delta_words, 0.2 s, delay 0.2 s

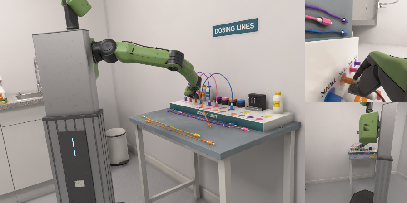R 259 339 1711, 53 59 61, -76 1 65, 6, tips 15 32 124, 16 60 126, 6 45 63, -10 43 56. Base. Camera 1220, -2 19 98, 100 9 0

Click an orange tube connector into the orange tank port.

R right 1 up 6 near 1 ccw 2 close 1t500501500i500501500m500499504r500499505 B500500500
